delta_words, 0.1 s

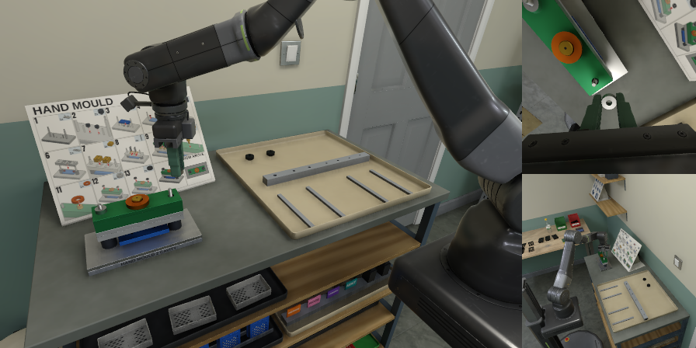R -179 333 628, 1 100 0, 3 -1 100, 21. Base. Camera 499, 1 48 88, 100 -3 0

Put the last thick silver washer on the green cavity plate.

R left 17 down 12 near 23 tipaway 0 close 21 B500500500
